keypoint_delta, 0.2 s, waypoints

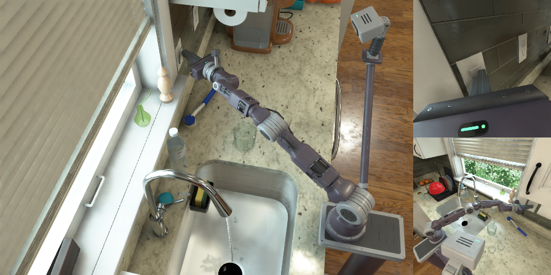R -119 1021 1176, -63 12 77, 77 0 64, 0. Camera 1288, -3 80 60, 100 4 0

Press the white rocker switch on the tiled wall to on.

R493501501499498500499498500
